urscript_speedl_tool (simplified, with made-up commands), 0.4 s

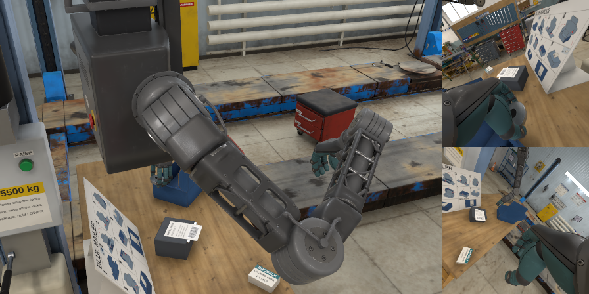R 282 641 937, 9 99 7, -53 -1 85, 43, tips 15 18 124, 21 75 125, 4 76 125, -13 76 122. L -237 932 1336, -18 98 -7, -51 -3 86, 45, tips 15 -15 124, 21 -75 125, 4 -76 125, -13 -70 121. Base. Camera 1879, 0 51 86, 100 -1 0

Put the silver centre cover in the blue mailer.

right: speedl(in_tool([0.000, 0.000, 0.000, 0.00, 0.00, 0.00]), a=5)
right: rq_move(142)
right: set_thumb([0.000, 0.000, 0.000])
right: set_index([0.000, 0.000, 0.000])
right: set_middle([0.000, 0.000, 0.000])
right: set_ring([0.000, 0.000, 0.000])
left: speedl(in_tool([-0.192, 0.124, -0.017, 0.06, -0.30, -0.40]), a=5)
left: rq_move(174)
left: set_thumb([0.000, 0.000, 0.000])
left: set_index([0.000, 0.000, 0.000])
left: set_middle([0.000, 0.000, 0.000])
left: set_ring([0.000, 0.000, 0.000])
set_base([0.000, 0.000, 0.000])
